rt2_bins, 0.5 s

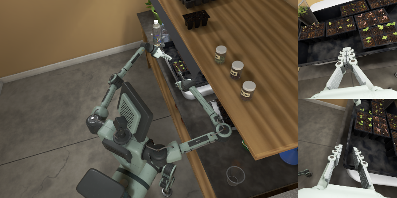R 664 -49 114, 52 52 -68, 71 -71 0, 35. L 863 138 124, 49 -49 -72, -71 -71 0, 0. Camera -306 -531 1301, 49 40 -77, 50 -86 -12

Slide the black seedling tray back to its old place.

0 113 125 156 136 121 127 90 119 130 158 128 128 128 167
